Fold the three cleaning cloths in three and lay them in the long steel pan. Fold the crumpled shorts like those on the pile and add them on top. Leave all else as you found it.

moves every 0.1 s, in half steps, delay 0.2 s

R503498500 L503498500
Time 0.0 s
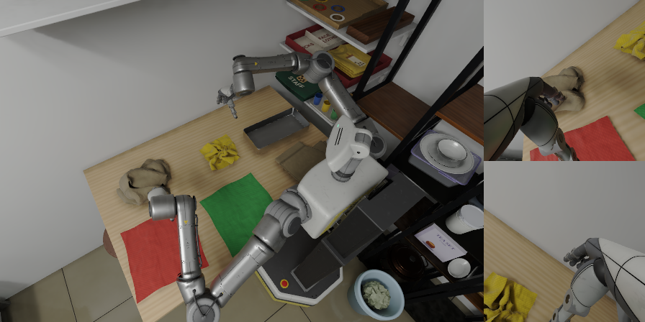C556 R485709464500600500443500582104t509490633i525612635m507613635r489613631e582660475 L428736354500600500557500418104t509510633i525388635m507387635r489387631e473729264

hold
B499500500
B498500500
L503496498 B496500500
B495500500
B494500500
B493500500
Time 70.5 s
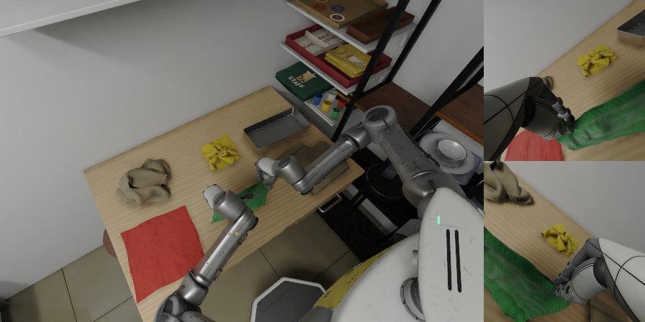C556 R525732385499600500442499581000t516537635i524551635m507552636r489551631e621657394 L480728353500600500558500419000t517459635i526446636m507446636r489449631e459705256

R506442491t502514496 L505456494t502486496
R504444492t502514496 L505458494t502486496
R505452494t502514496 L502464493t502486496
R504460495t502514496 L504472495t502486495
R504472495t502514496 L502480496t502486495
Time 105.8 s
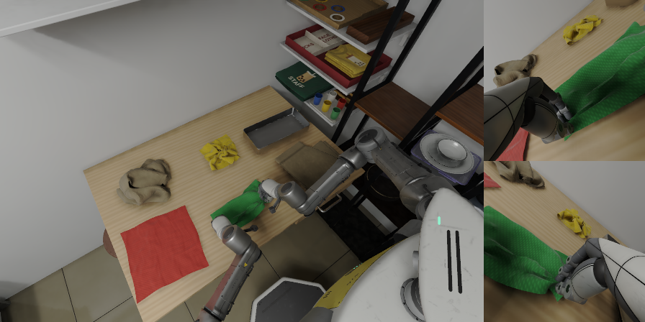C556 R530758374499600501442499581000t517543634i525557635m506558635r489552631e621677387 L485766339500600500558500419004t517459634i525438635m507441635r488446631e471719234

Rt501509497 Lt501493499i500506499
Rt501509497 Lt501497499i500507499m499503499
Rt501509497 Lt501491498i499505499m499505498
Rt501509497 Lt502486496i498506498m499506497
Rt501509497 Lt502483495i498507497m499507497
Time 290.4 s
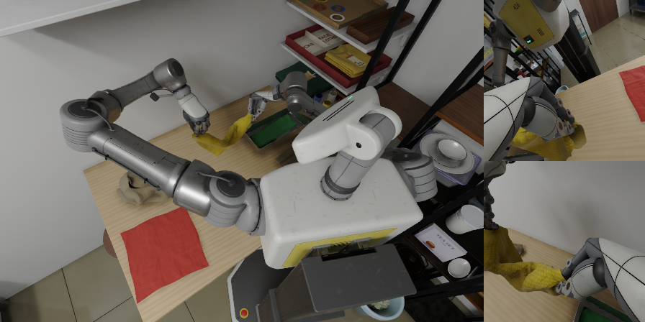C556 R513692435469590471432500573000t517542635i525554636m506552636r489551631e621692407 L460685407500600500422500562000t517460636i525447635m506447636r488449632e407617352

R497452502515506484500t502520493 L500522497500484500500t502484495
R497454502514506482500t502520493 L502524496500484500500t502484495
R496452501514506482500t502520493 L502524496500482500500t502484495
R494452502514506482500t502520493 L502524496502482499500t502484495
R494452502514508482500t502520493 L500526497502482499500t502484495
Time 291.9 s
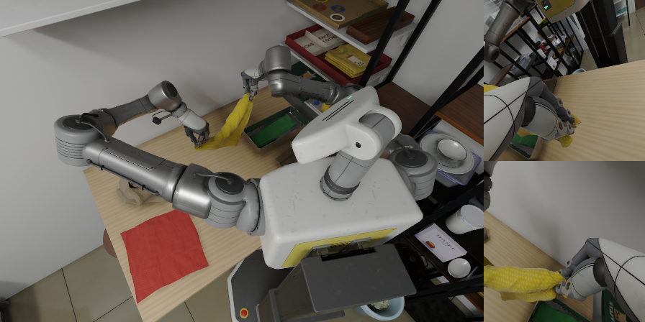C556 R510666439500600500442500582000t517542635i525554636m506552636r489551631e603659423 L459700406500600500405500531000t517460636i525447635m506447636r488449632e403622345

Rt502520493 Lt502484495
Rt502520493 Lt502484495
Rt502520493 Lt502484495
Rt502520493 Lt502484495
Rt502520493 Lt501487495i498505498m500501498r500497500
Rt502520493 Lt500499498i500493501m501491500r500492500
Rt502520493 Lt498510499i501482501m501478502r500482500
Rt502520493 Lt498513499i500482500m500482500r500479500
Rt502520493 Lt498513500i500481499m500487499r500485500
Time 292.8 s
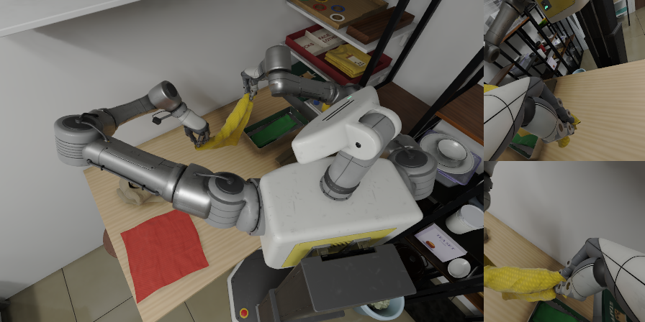C556 R510666439500600500442500582000t517542635i525554636m506552636r489551631e603659423 L459700406500600500405500531001t517461635i525446636m507443635r488444631e403622345

Rt502520493 Li500489499m500495499r500491500
Rt502520493 Li500495500
Rt502520493
Rt502520493
Rt502520493
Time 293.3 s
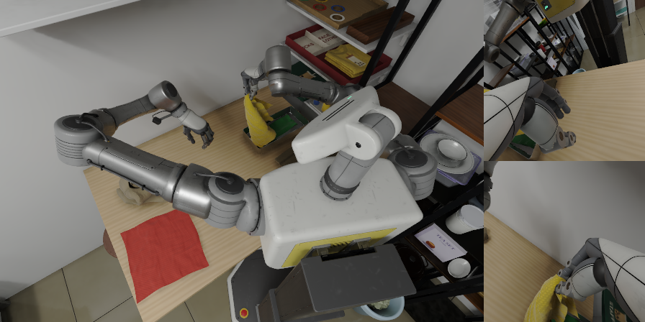C556 R510666439500600500442500582000t517542635i525554636m506552636r489551631e603659423 L459700406500600500405500531034t514474634i525424635m507425636r488424632e403622345

Rt502520493
Rt502520493
Rt502520493
Rt502520493
Rt502520493
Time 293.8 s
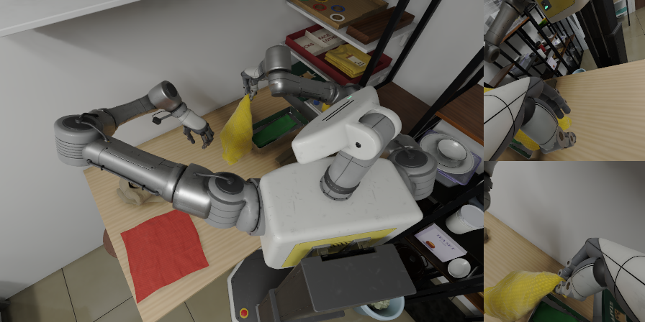C556 R510666439500600500442500582000t517542635i525554636m506552636r489551631e603659423 L459700406500600500405500531034t514475634i525424636m507425636r488423632e403622345

Rt502520493
Rt502520493
Rt502520493
Rt502520493
Rt502520493
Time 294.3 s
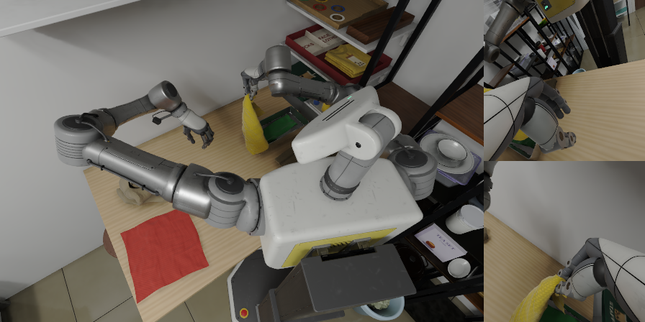C556 R510666439500600500442500582000t517542635i525554636m506552636r489551631e603659423 L459700406500600500405500531034t514475634i525424636m507425636r488423632e403622345

Rt502520493
Rt502520493
Rt502520493
Rt502520493
Rt502520493
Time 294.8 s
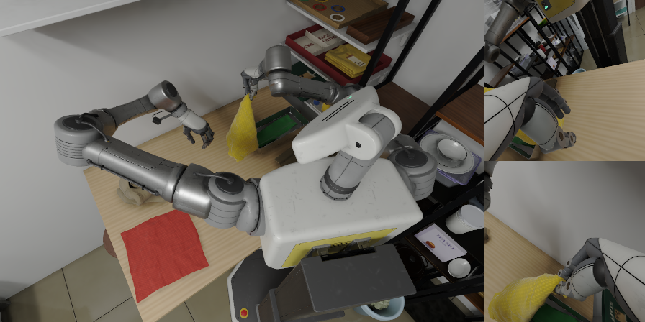C556 R510666439500600500442500582000t517542635i525554636m506552636r489551631e603659423 L459700406500600500405500531034t514475634i525424636m507425636r488423632e403622345

Rt502520493
Rt502520493
Rt502520493
Rt502520493
Rt502520493
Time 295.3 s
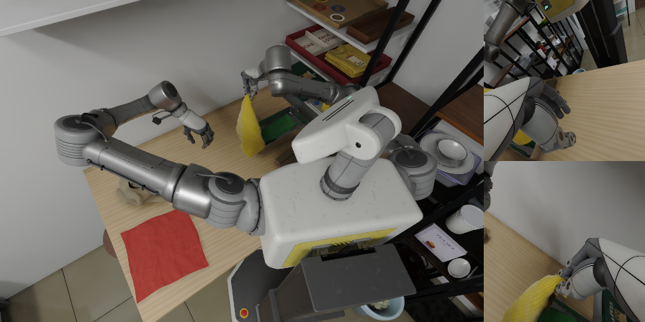C556 R510666439500600500442500582000t517542635i525554636m506552636r489551631e603659423 L459700406500600500405500531034t514475634i525424636m507425636r488423632e403622345

Rt502520493
Rt502520493
Rt502520493
Rt502520493
Rt502520493
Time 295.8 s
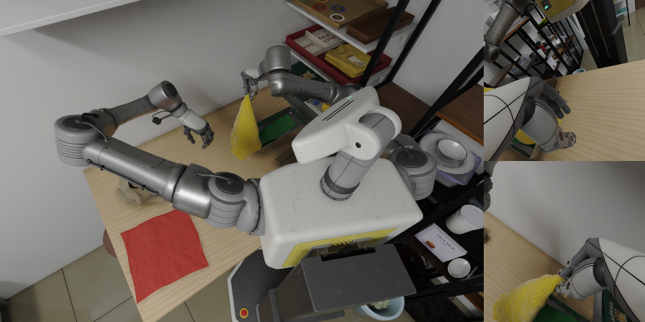C556 R510666439500600500442500582000t517542635i525554636m506552636r489551631e603659423 L459700406500600500405500531034t514475634i525424636m507425636r488423632e403622345

Rt502520493
Rt502520493
Rt502520493
Rt502520493
Rt502520493
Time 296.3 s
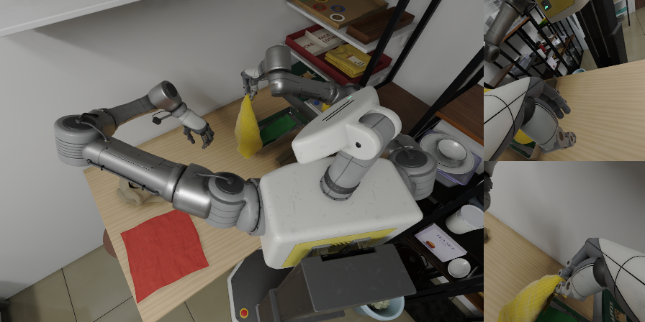C556 R510666439500600500442500582000t517542635i525554636m506552636r489551631e603659423 L459700406500600500405500531034t514475634i525424636m507425636r488423632e403622345

Rt502520493
Rt502520493
Rt502520493
Rt502520493
Rt502520493
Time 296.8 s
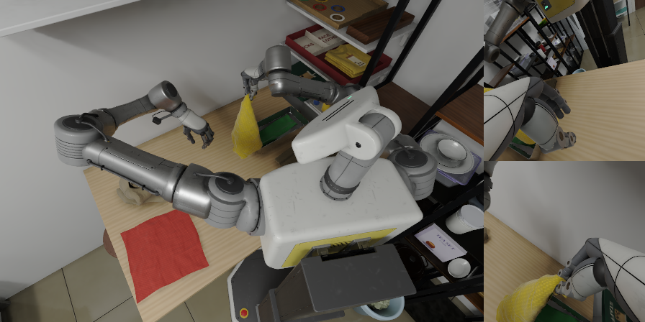C556 R510666439500600500442500582000t517542635i525554636m506552636r489551631e603659423 L459700406500600500405500531034t514475634i525424636m507425636r488423632e403622345

Rt502520493
Rt502520493
Rt502520493
Rt502520493
Rt502520493
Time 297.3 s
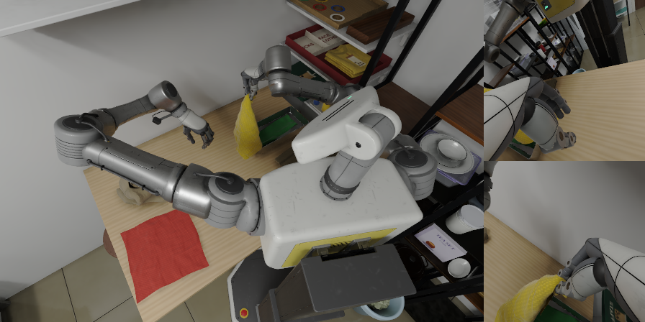C556 R510666439500600500442500582000t517542635i525554636m506552636r489551631e603659423 L459700406500600500405500531034t514475634i525424636m507425636r488423632e403622345

Rt502520493
Rt502520493
Rt502520493
Rt502520493
Rt502520493
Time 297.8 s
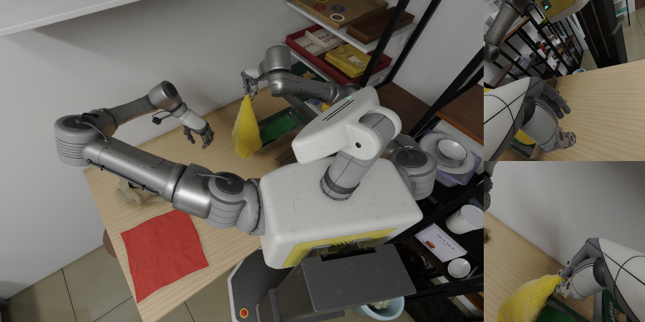C556 R510666439500600500442500582000t517542635i525554636m506552636r489551631e603659423 L459700406500600500405500531034t514475634i525424636m507425636r488423632e403622345

Rt502520493
Rt502520493
Rt502520493
Rt502520493
Rt502520493
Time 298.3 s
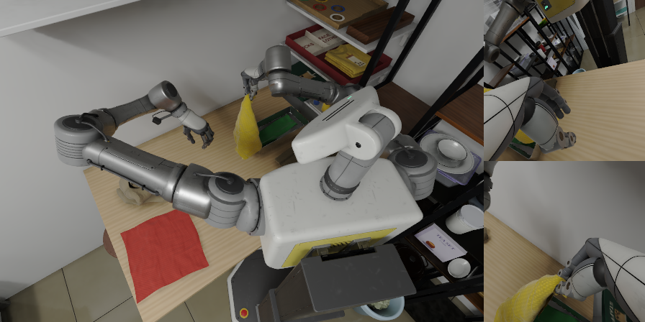C556 R510666439500600500442500582000t517542635i525554636m506552636r489551631e603659423 L459700406500600500405500531034t514475634i525424636m507425636r488423632e403622345

Rt502520493
Rt502520493
Rt502520493
Rt502520493
Rt502520493
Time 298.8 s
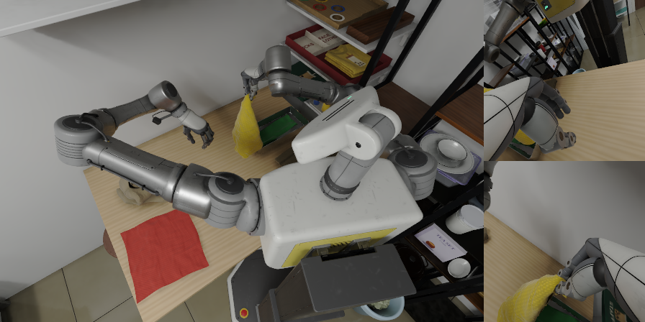C556 R510666439500600500442500582000t517542635i525554636m506552636r489551631e603659423 L459700406500600500405500531034t514475634i525424636m507425636r488423632e403622345

Rt502520493
Rt502520493
Rt502520493
Rt502520493
Rt502520493
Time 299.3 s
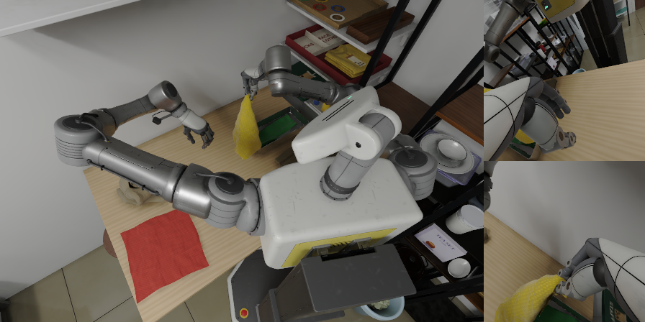C556 R510666439500600500442500582000t517542635i525554636m506552636r489551631e603659423 L459700406500600500405500531034t514475634i525424636m507425636r488423632e403622345

Rt502520493
Rt502520493
Rt502520493
Rt502520493
Rt502520493
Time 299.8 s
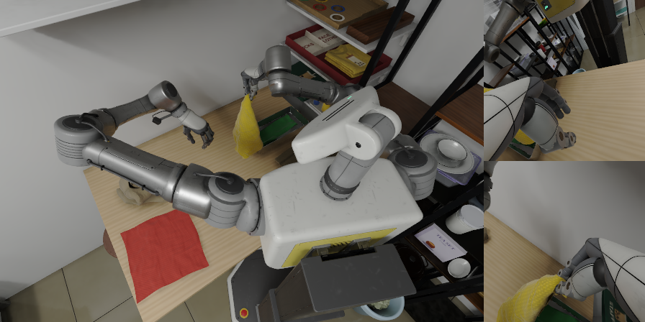C556 R510666439500600500442500582000t517542635i525554636m506552636r489551631e603659423 L459700406500600500405500531034t514475634i525424636m507425636r488423632e403622345

Rt502520493
Rt502520493
Rt502520493
Rt502520493
Rt502520493
Rt502520493
Rt502520493
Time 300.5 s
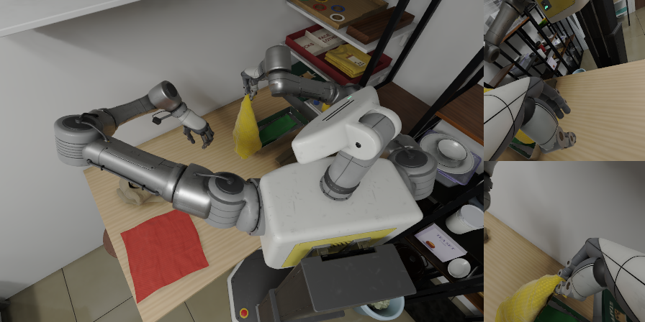C556 R510666439500600500442500582000t517542635i525554636m506552636r489551631e603659423 L459700406500600500405500531034t514475634i525424636m507425636r488423632e403622345

Rt502520493
Rt502520493
Rt502520493
Rt502520493
Rt502520493
Rt502520493
Rt502520493
Rt502520493
R502498499500504500500t502520493e500490503
R500498503500510500500t502520493e499478506
R498498507500514500500t502520493e496476505
R498498507500516500500t502520493e494476505
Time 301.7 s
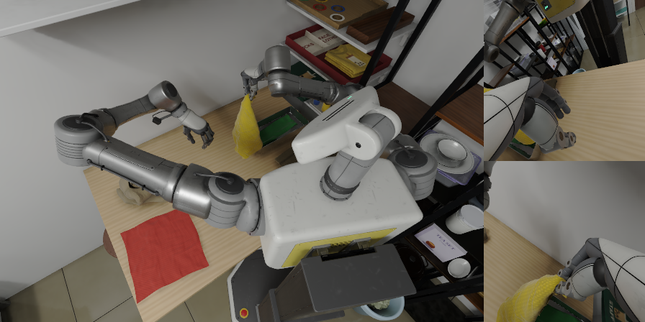C556 R510666439500600500444500583000t517542635i525554636m506552636r489551631e603658423 L459700406500600500405500531034t514475634i525424636m507425636r488423632e403622345

R495498506501520502500t502520493e495468506
R496500508501522502500t502520493e495466506
R496498508500520500500t502520493e486466505
R496498508500520500500t502520493e488468504
R493498508500520500500t502520493e488462504
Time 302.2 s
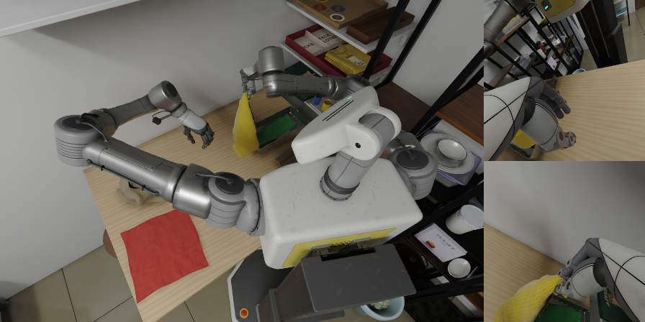C556 R508667441500600500457500590000t517542635i525554636m506552636r489551631e602650425 L459700406500600500405500531034t514475634i525424636m507425636r488423632e403622345

R494496509500522500500t502520493e485456503
R496496508500522500500t502520493e487458502
R496498508501520502500t502520493e486470501
R496498508501520502500t502520493e483470500
R496498508500520500500t502520493e481462501
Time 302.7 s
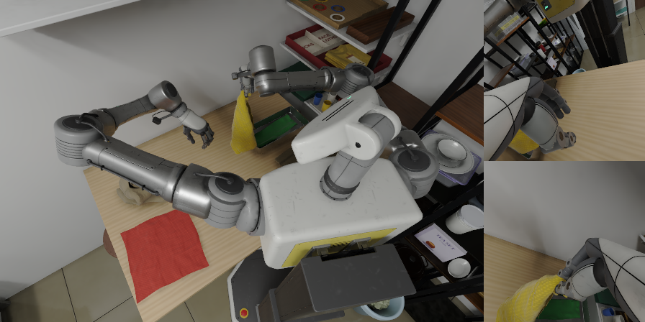C556 R506666444500600500476500597000t517542635i525554636m506552635r489551631e599640426 L459700406500600500405500531034t514475634i525424636m507425636r488423632e403622345

R496496508500520500500t502520493e484456499
R494496509500520500500t502520493e478460497
R496498508500520500500t502520493e480472497
R496498508500520500500t502520493e476470495
R496500508500520500500t502520493e478464494
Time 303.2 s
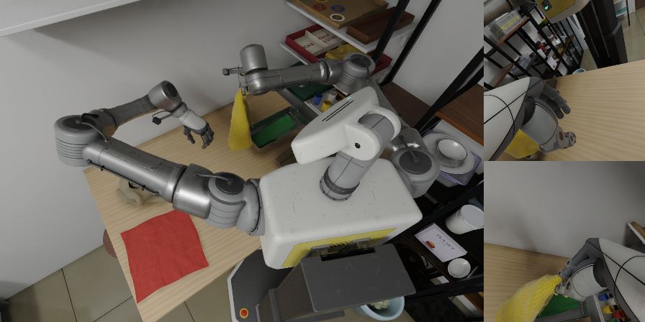C556 R504666447500600500494500600000t517542635i525554636m506552635r489551631e595630425 L459700406500600500405500531034t514475634i525424636m507425636r488423632e403622345

R494496509500520500500t502520493e474456492
R495496506501520502500t502520493e474464492
R496496508503520500500t502520493e474474492
R496498508502520499500t502520493e473474490
R496498508500520500500t502520493e467474489
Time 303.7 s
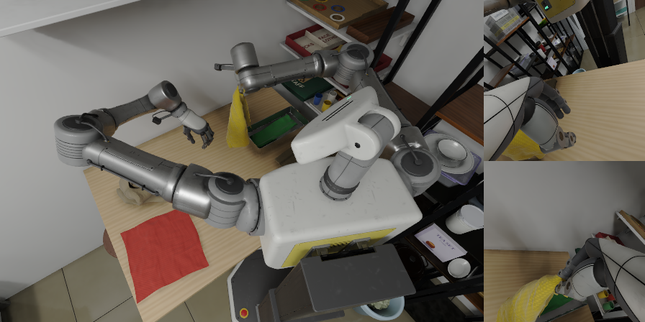C556 R502667450500600500511500599000t517542635i525554636m506552635r489551631e590621424 L459700406500600500405500531034t514475634i525424636m507425636r488423632e403622345

R494496509500520500500t502520493e467480489
R496496508500520500500t502520493e469478488
R496496508500522500500t502520493e469474485
R496498508501522502500t502520493e468482487
R496498508501520502500t502520493e469490488
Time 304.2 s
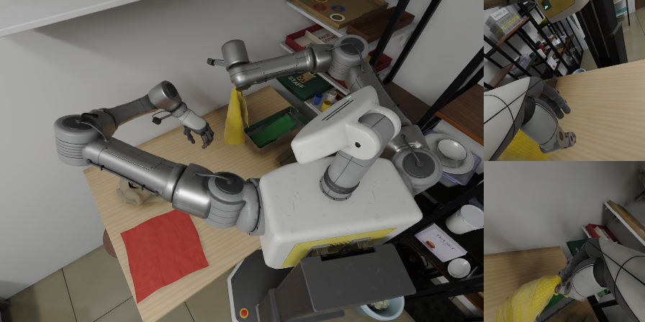C556 R500666453500600500531500595000t517542635i525554636m506552635r489551631e583614421 L459700406500600500405500531034t514475634i525424636m507425636r488423632e403622345

R496498505500516500500t502520493e469492488
R498496504500514500500t502520493
R501498502500510500500t502519493e478490491
R503498500t502519493
Rt502520493
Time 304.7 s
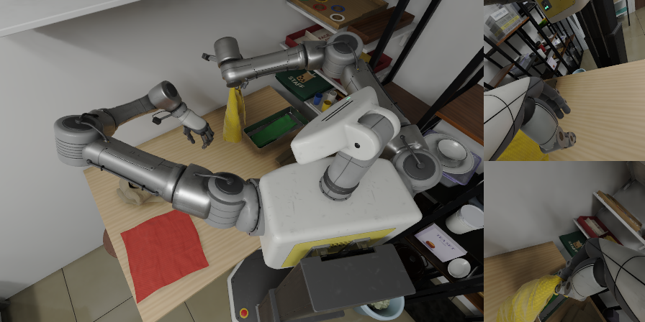C556 R499666455500600500546500589000t517542635i525554636m506552635r489551631e577610418 L459700406500600500405500531034t514475634i525424636m507425636r488423632e403622345

R503498498t502520493
Rt502519493
Rt502519493
Rt502520493
Rt502520493
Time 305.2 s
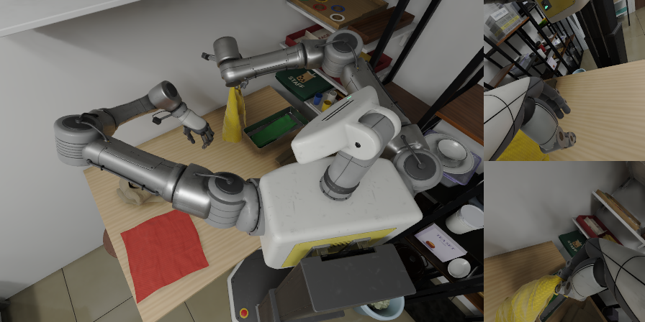C556 R498666455500600500546500589000t517542635i525554636m506552635r489551631e576609418 L459700406500600500405500531034t514475634i525424636m507425636r488423632e403622345

Rt502519493
Rt502519493
Rt502520493
Rt502520493
Rt502519493
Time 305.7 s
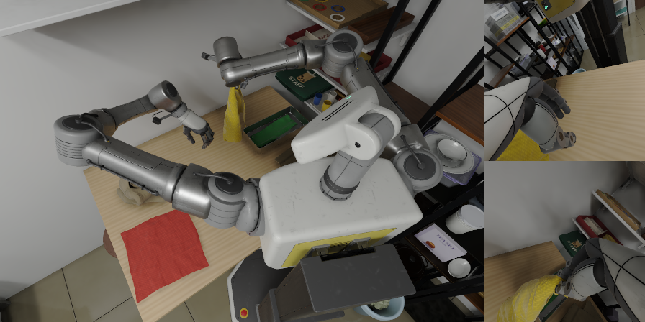C556 R498666455500600500546500589000t517542635i525554636m506552635r489551631e576609418 L459700406500600500405500531034t514475634i525424636m507425636r488423632e403622345

Rt502519493
Rt502520493
Rt502520493
Rt502519493
Rt502519493
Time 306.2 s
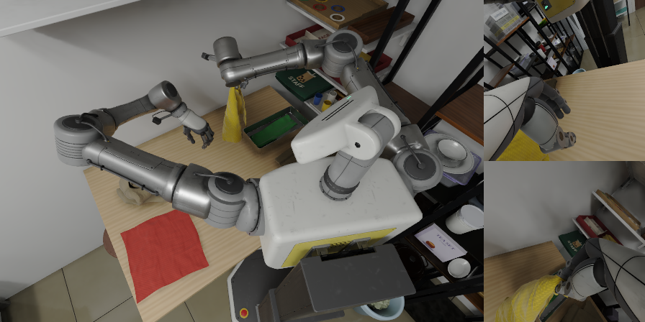C556 R498666455500600500546500589000t517542635i525554636m506552635r489551631e576609418 L459700406500600500405500531034t514475634i525424636m507425636r488423632e403622345

Rt502520493
Rt502520493
Rt502519493
Rt502519493
Rt502520493
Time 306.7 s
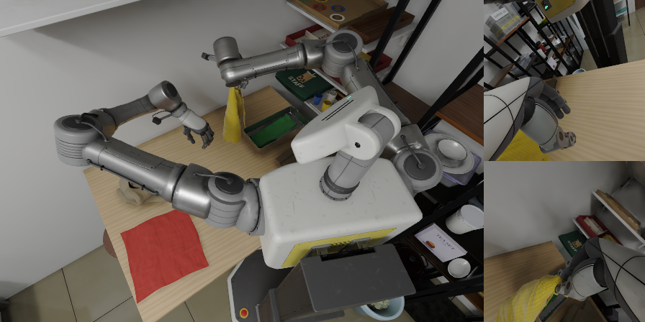C556 R498666455500600500546500589000t517542635i525554636m506552635r489551631e576609418 L459700406500600500405500531034t514475634i525424636m507425636r488423632e403622345

Rt502520493
Rt502519493
Rt502519493
Rt502520493
Rt502520493
Rt502519493
Rt502519493
Rt502520493 L508504497502496499500
Rt502520493 L518512497505492496500
Rt502519493 L530522497507486492500e493530490
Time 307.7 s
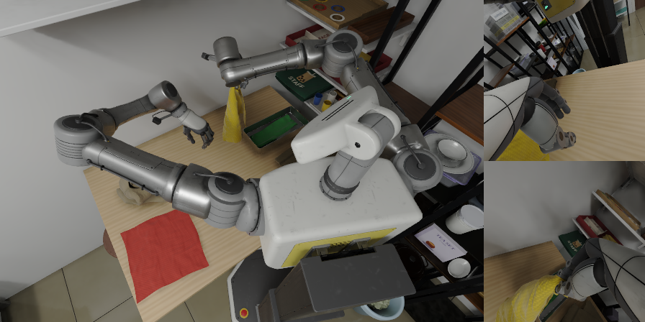C556 R498666455500600500546500589000t517542635i525554636m506552635r489551631e576609418 L459700406500600500405500531034t514475634i525424636m507425636r488423632e403622345

Rt502519493 L542528496510480490500e489542481
Rt502520493 L552534494512472486500e487546475
Rt502520493 L560532493514464482500e487550465
Rt502519493 L562526494513458478500e485552459
Rt502519493 L560518493514454475500e486558453
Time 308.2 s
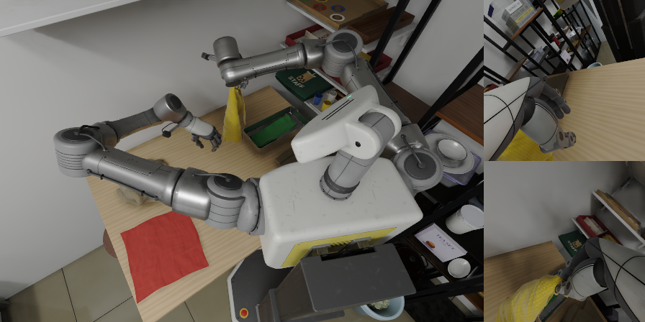C556 R498666455500600500546500589000t517542635i525554636m506552635r489551631e576608418 L469707406508599508401507514034t514475634i525424636m507425636r488423632e401629341

Rt502520493 L552504494514452475500e487546445
Rt502520493 L546498491514452475500e490546446
Rt502519493 L535488494512454476500e491542444
Rt502519493 L525482494511456477500e494534448
Rt502520493 L518480494507462480500e496530454
